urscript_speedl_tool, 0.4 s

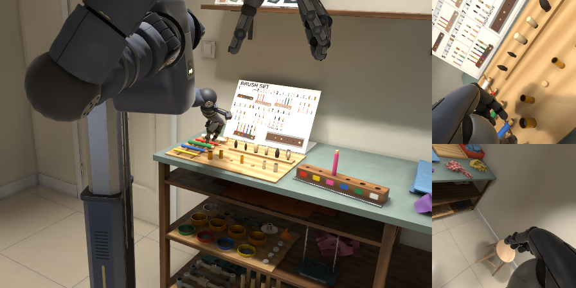R 87 62 598, 0 100 0, 100 0 -9, 96, tips 15 -12 123, 21 106 124, 4 106 125, -13 107 122, -28 104 102. L -3 543 1604, -28 95 12, -59 -7 -81, 14, tips 15 -27 125, 15 -68 125, 7 -43 74, -10 -41 66, -22 -39 60. Base. Camera 643, 1 33 94, 100 -3 0

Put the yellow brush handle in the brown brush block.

speedl(in_tool([0.000, 0.000, 0.000, 0.00, 0.00, 0.00]), a=5) # right
rq_move(0) # right
set_thumb([0.000, 0.000, 0.000]) # right
set_index([0.000, 0.000, 0.000]) # right
set_middle([0.000, 0.000, 0.000]) # right
set_ring([0.000, 0.000, 0.000]) # right
set_little([0.000, 0.000, 0.000]) # right
speedl(in_tool([-0.149, 0.041, 0.121, 0.07, -0.43, -0.21]), a=5) # left
rq_move(218) # left
set_thumb([0.000, 0.000, 0.000]) # left
set_index([0.000, 0.000, 0.000]) # left
set_middle([0.000, 0.000, 0.000]) # left
set_ring([0.000, 0.000, 0.000]) # left
set_little([0.000, 0.000, 0.000]) # left
set_base([0.000, 0.000, 0.000])
